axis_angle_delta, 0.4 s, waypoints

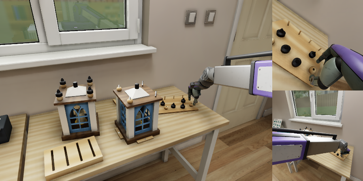R 774 -251 50, -1 0 -100, 98 -20 -1, 21, tips 14 20 122, 15 75 123, 6 36 87, -9 31 78, -18 32 70. Base. Camera 84 392 550, 82 -35 -44, -39 -92 1

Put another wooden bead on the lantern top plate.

position: 0.2 -0.4 -0.2; rotation: -0.15 -0.95 -0.27 0.8; gripper: 2.1; thumb: 0.0 -0.1 0.0; index: -0.1 0.0 0.1; middle: 0.0 -0.1 0.0; ring: 0.0 0.0 -0.1; little: 0.1 0.1 0.0
base: 0.0 0.0 0.0
